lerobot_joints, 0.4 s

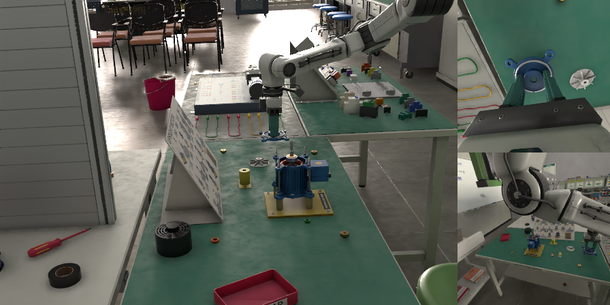R joints 89 67 -108 109 62 -81 27, 705 -285 803, 0 0 -100, 1 100 0, 39. Torso joints 449. Base. Camera 866 1382 1369, 0 -93 -36, -100 2 -5
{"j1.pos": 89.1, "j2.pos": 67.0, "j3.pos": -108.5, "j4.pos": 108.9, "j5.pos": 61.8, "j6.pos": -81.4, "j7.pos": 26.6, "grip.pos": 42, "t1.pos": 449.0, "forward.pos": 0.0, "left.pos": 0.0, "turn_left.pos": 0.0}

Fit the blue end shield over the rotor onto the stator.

{"j1.pos": 85.8, "j2.pos": 67.1, "j3.pos": -106.8, "j4.pos": 122.7, "j5.pos": 61.8, "j6.pos": -89.4, "j7.pos": 41.7, "grip.pos": 31, "t1.pos": 449.4, "forward.pos": 0.0, "left.pos": 0.0, "turn_left.pos": 0.0}
